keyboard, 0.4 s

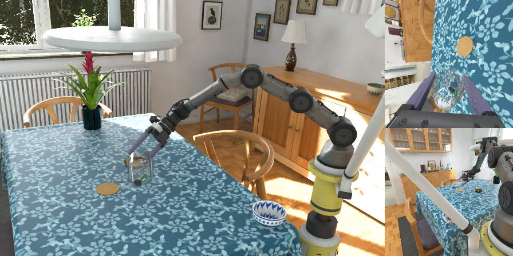R -173 573 1171, -63 63 -46, 51 78 36, 67. Camera 722, 2 36 93, 100 -5 0

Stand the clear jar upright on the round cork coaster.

> a11 r24 k17 e17 l13 x10
